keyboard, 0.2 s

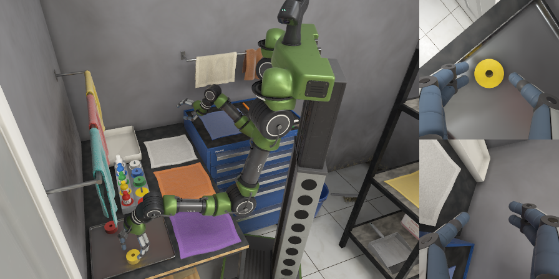R -148 873 1512, -86 37 35, -35 -93 14, 60, tips 0 -39 146, 12 38 147, -12 38 147. L -298 1049 734, -14 94 -31, -92 0 40, 61, tips 0 40 146, 12 -39 147, -12 -39 147. Base. Camera 1104, 0 58 82, 100 0 0

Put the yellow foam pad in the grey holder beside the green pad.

R> x1 L> f6 w1
